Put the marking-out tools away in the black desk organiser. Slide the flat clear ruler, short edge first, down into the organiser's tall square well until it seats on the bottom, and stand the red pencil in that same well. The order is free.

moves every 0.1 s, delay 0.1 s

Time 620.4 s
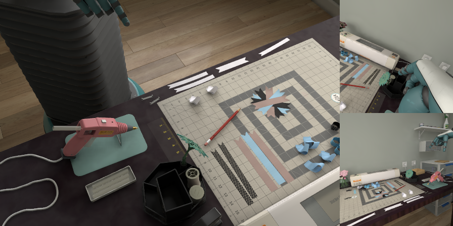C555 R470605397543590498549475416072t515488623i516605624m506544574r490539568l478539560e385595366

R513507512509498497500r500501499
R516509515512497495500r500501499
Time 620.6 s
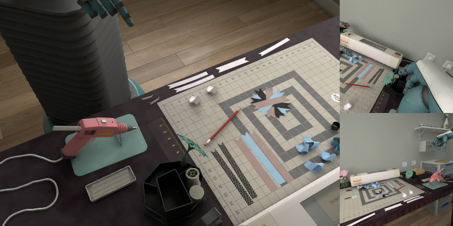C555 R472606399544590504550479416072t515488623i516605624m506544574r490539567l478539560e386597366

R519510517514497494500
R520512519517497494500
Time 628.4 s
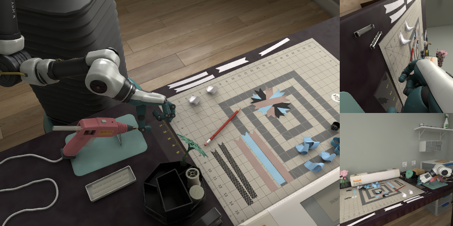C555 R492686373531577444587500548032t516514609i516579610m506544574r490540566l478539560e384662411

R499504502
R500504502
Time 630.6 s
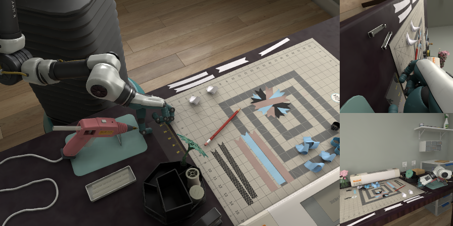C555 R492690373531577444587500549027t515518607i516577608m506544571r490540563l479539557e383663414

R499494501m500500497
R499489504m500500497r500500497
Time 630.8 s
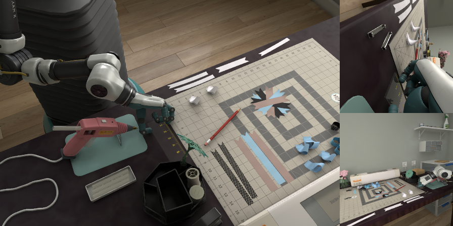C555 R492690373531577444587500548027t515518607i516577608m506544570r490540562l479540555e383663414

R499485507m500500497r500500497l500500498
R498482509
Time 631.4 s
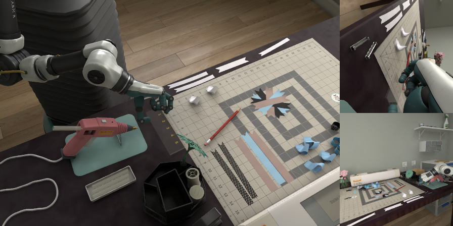C555 R491680378531577444587500548027t516518607i516577608m506544564r490541557l479540552e383663413

Rm500501498r499501499l500501499
hold
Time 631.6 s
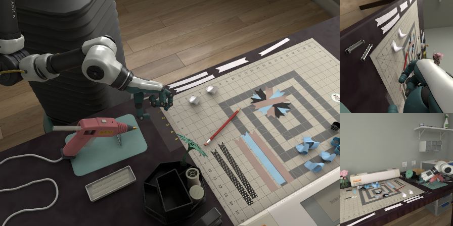C555 R491679378531577444587500548028t516518607i516577608m506544563r490541557l478541552e383663412

hold
R499493500502503499500r500502499
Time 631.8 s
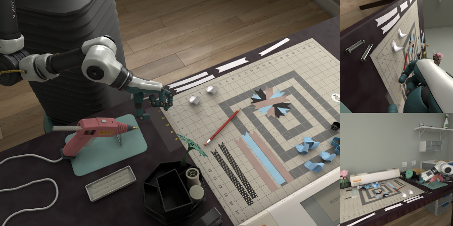C555 R491679378531577444587500548028t516518607i516577608m506545563r490542556l478541551e383663412

R497487499504506498500
R496482497505508497500
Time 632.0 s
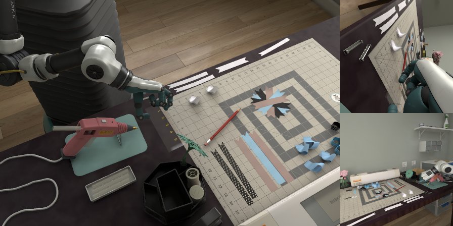C555 R490677378530578445589498545028t516518607i516577608m506545562r490543556l478541551e382662411

R495480495507510496500
R496478493510513496500
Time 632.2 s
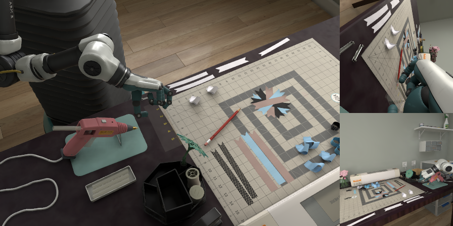C555 R489674377528579446591495541028t516518607i516577608m506545562r490543556l478541551e382661410

R498476492512514496500
R500475490512515495500
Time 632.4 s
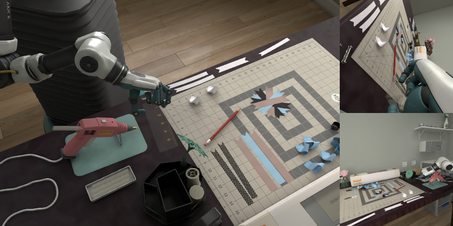C555 R488670375526583450595489531028t516518607i516577608m506545562r490543556l478541551e380658405

R502476489512515495500
R503477488513515496500
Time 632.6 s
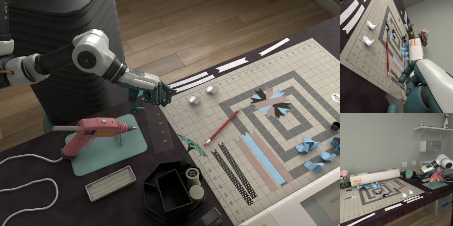C555 R489664373523587456597483517028t516518607i516577608m506545562r490543556l478541551e380653398

R504478487513514496500
R505478485513514495500
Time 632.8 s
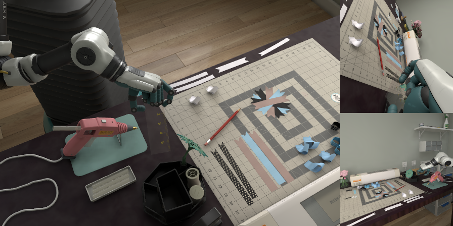C555 R489661371522589460598480508028t516518607i516577608m506545562r490543556l478541551e381652396

R505478484513514495500
R505478483513514496500
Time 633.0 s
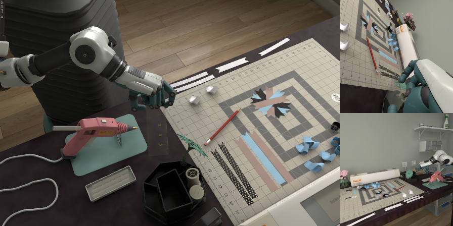C555 R490657368521592467597476496028t516518607i516577608m506545562r490543556l478541551e382647391

R505478482514514496500
R506478481514514495500
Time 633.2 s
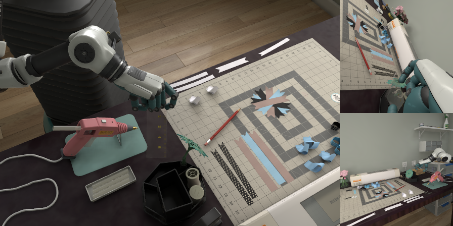C555 R491653364521594474595475484028t516518607i516577608m506545562r490543556l478541551e383643386

R506478481514514495500
R506479482513513495500
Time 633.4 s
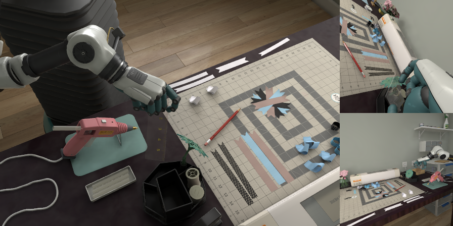C555 R492649360522596481592474472028t516518607i516577608m506545562r490543556l478541551e383638382

R505479482513513495500
R505480482514513494500
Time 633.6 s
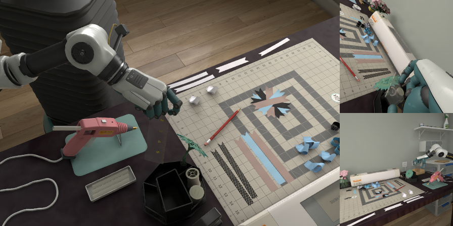C555 R494645357524596489588474461028t516518607i516577608m506545562r490543556l478541551e385634379

R505481482514513494500
R506482481514512494500
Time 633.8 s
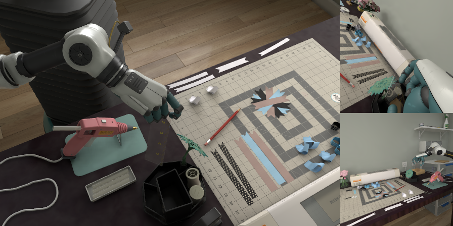C555 R495642353527596496583475451028t516518607i516577608m506545562r490543556l478541551e386630377

R506484481514512493500
R506485481514512493500
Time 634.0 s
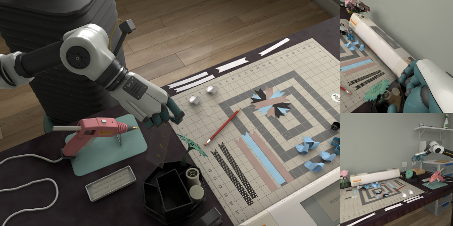C555 R497638348532594505576477439028t516518607i516577608m506545562r490543556l478541551e388627375

R505487480514512493500
R506488479514511492500
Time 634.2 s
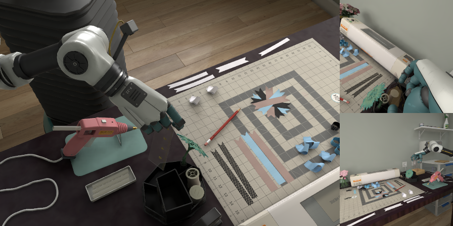C555 R498636345536593510571480433028t516518607i516577608m506545562r490543556l478541551e388627375

R506490478514511492500
R506492477514511492500t499509497i502490497l500501500
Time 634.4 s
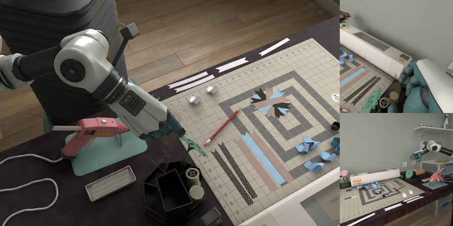C555 R499633339544588518563484424028t516518607i516577608m506545562r490543556l478541551e391626374

R505494477514511491500
R504496476514511491500
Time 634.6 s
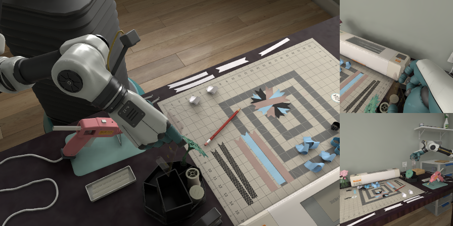C555 R501633336549585522558488419028t516518607i516577608m506545562r490543556l478542551e392626374

R504497476513510492500
R504500479511509493500
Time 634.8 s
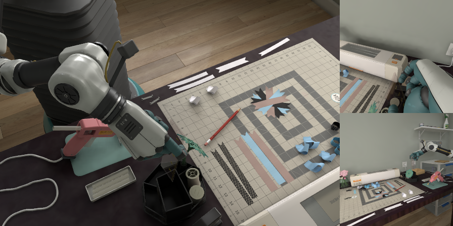C555 R502632331556579527551493414028t515518607i517577608m506545562r490543556l478542551e394626374

R503501482509507494500
R502502487507505496500
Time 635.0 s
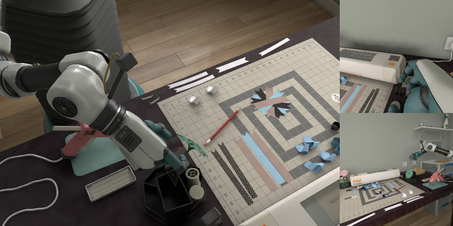C555 R503632325562573530545499410028t515518607i517577608m506545562r490543556l478542551e397627374

R501502491504504497500
R500501497502503498500
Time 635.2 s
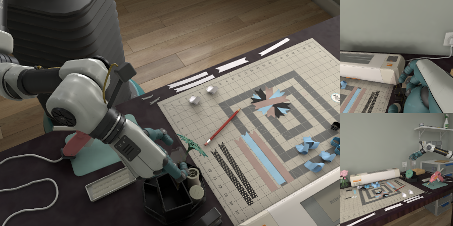C555 R504633323564570531542501409028t515518607i517577608m506545562r490543556l478542551e398627374

hold
hold
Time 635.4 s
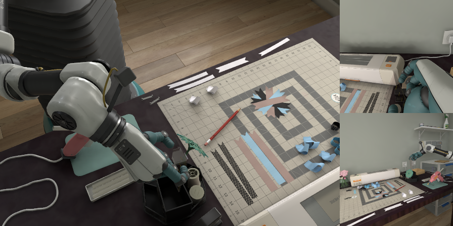C555 R504634323565570530541502409028t515518607i517577608m506545562r490543556l478542551e398627375

hold
hold
R499500502501499498500
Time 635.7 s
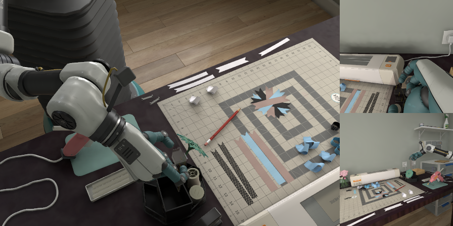C555 R504634323565570530541501409028t515518607i517577608m506545562r490543556l478542551e398627375

R499502502502499496500
R499502502502499496500
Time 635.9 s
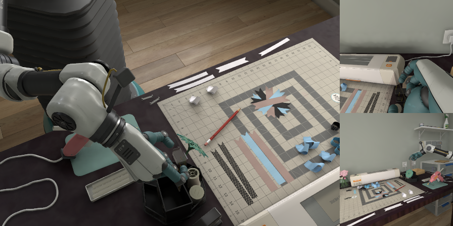C555 R504634323566568531541502409028t515518607i517577608m506545562r490543556l478542551e398627374

R499502502501500497500
R499505502
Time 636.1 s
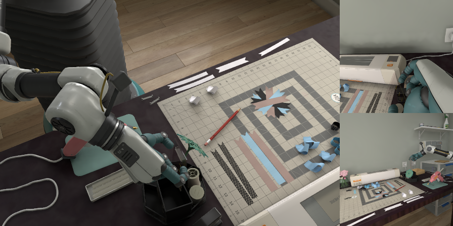C555 R504635323568566533542502409028t515518607i517577608m506545562r490543556l478542551e396627374

R499510502500500499500
R500516502
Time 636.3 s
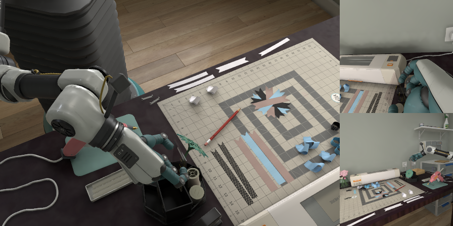C555 R504637323568565533542502409028t515518607i517577608m506545562r490543556l478542551e395628375

R500522502
R500528502
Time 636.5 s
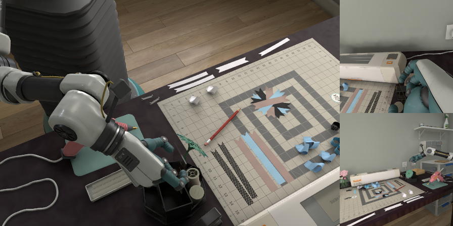C555 R504640323568565533542501409028t515518607i517577608m506545562r490543556l478542551e395628375

R500530502
R500528502
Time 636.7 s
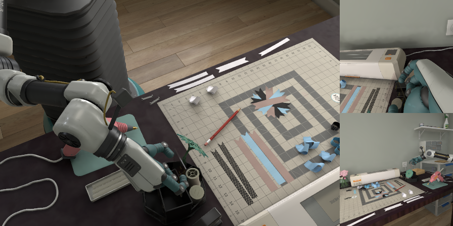C555 R504647323568565533542502409028t515518607i517577608m506545562r490543556l478542551e395631377

R500525502t501509497i501490497
R500517502
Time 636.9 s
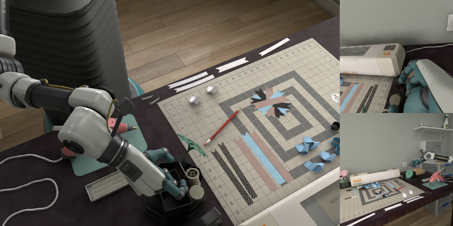C555 R504654323568565533542502409028t515518607i517577608m506545562r490543556l478542551e396635379

R500511501
R499507501
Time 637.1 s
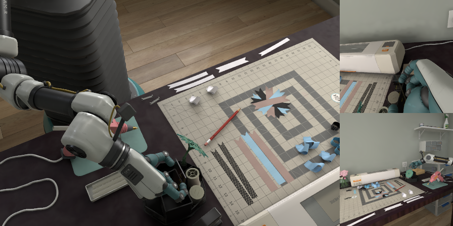C555 R504657323568565533542502409028t515518607i516577608m506545562r490543556l478542551e396636380

R499504501
R499502502
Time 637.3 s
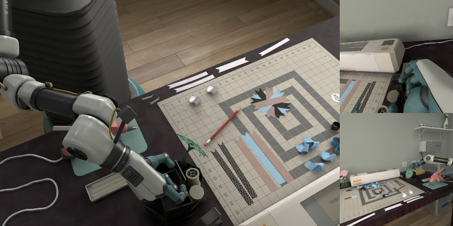C555 R504659323568565533542502409028t515518607i516577608m506545562r490543556l478542551e397637380

R500501502
R499501502
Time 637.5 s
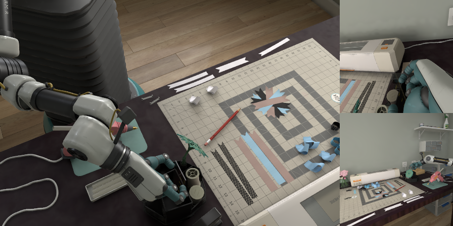C555 R504659323569565533542501409028t516518607i516577608m506545562r490543556l478542551e397637381

R499501501
hold
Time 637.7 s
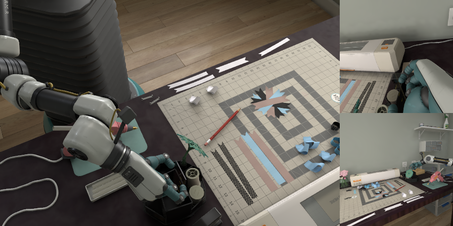C555 R504659324569565532542501409028t516518607i516577608m506545562r490543556l478542551e397637381

Rt501507498i501493498
Rt501504500i500497500
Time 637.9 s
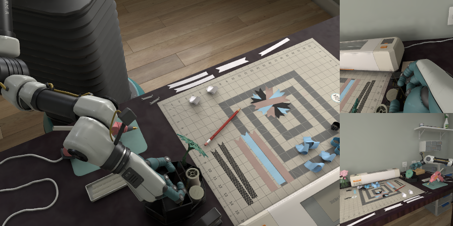C555 R504660323568565533542502409015t516526605i518568605m506545562r490543556l478542551e397637381

Rt501499502i500498503m500499512r500497510l501497509
Rt501499502i500498503
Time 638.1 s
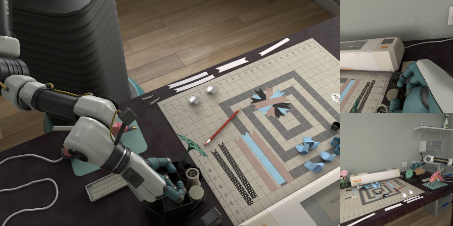C555 R504660323568565533542502409011t517529605i518565606m506544565r490542557l478541552e397637381

Rt501501501i500497502
Rt500504500i500495500r500500503
